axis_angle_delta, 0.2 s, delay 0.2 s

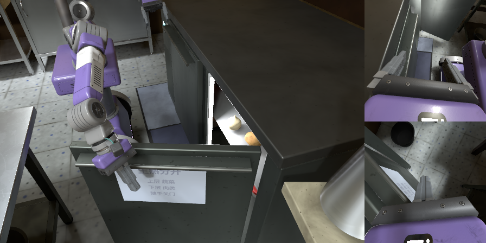R 133 -864 740, 32 -44 -84, -82 -58 0, 0. L 387 10 854, 3 -77 -63, -100 3 -8, 94. Camera 170 -1304 1321, 18 73 -65, 96 -27 -4

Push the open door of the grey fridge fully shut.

right position: 0.8 2.7 0.0; rotation: 0.05 0.02 1.00 0.9; gripper: 0.0
left position: 0.0 0.0 0.0
